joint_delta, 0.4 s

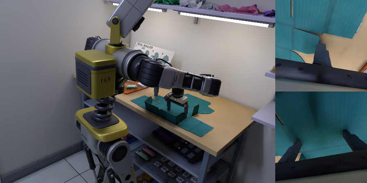R joints 75 21 -102 90 -115 70 -111, 459 -48 16, 18 2 -98, -12 99 0, 109. L joints 74 36 -94 77 -98 72 -130, 507 193 25, 1 -5 -100, -12 99 -5, 0. Torso joints 452. Base. Camera -516 -812 660, 59 70 -40, 78 -62 8

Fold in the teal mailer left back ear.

R487494491480493487493501 L480533568520587444443500 T499 B500500500
